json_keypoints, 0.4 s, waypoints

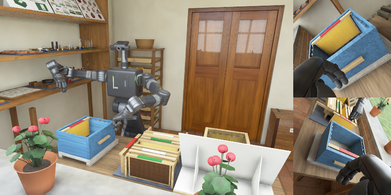R 359 -363 371, 0 0 -100, 34 94 0, 28, tips 15 25 124, 23 67 126, 7 68 125, -10 40 66, -21 39 59. L 533 252 223, 0 -5 -100, -1 100 -5, 27, tips 15 -26 124, 23 -68 126, 7 -68 125, -10 -40 66, -22 -40 59. Base. Camera 1606 874 785, -89 -37 -27, -38 92 1
{"right": {"points": [358.8, -362.7, 491.2, 350.7, -385.0, 371.1, 366.9, -340.3, 371.2], "thumb": [15.2, 25.3, 124.3], "index": [23.3, 67.5, 125.7], "middle": [6.8, 68.2, 125.3], "ring": [-10.0, 40.3, 66.3], "little": [-21.1, 39.5, 59.2]}, "left": {"points": [532.7, 258.3, 342.9, 533.0, 275.3, 221.9, 533.6, 228.6, 224.3], "thumb": [14.8, -26.0, 124.4], "index": [23.5, -67.5, 125.5], "middle": [6.8, -67.9, 125.2], "ring": [-9.9, -40.2, 66.2], "little": [-21.5, -39.6, 59.3]}, "base": [0.0, 0.0, 0.000]}

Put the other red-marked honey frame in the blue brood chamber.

{"right": {"points": [358.9, -362.0, 491.3, 350.8, -384.3, 371.3, 367.0, -339.7, 371.3], "thumb": [15.1, 25.4, 124.3], "index": [23.3, 67.4, 125.6], "middle": [6.8, 68.0, 125.3], "ring": [-10.1, 40.2, 65.9], "little": [-21.7, 39.5, 58.7]}, "left": {"points": [535.4, 337.3, 299.7, 535.4, 354.4, 178.7, 536.4, 307.8, 181.1], "thumb": [14.8, -25.4, 124.4], "index": [22.9, -68.0, 125.5], "middle": [6.8, -67.9, 125.1], "ring": [-10.0, -40.5, 65.7], "little": [-21.6, -39.7, 58.7]}, "base": [-0.1, 0.0, 0.000]}
